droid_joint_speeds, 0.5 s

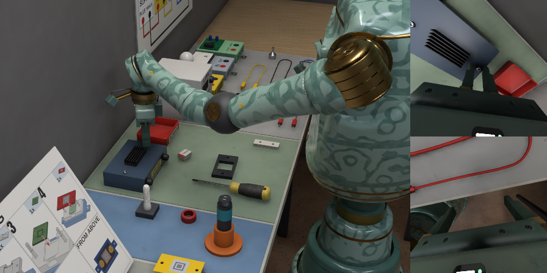R joints -28 -6 35 139 145 135 101, 148 -368 -8, 0 0 -100, 0 -100 0, 110. L joints 60 -9 -37 47 65 -119 96, 569 28 56, 1 1 -100, 39 -92 0, 19. Torso joints 359. Base. Camera 56 1288 900, 23 -82 -52, -96 -27 1

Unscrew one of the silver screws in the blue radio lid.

[0.00, 0.00, 0.00, 0.00, 0.00, 0.00, 0.00, 0.00, 0.07, 0.07, -0.23, -0.02, 0.20, 0.09, -2.14, 0.83, 0.000, 0.000, 0.000, 0.000]
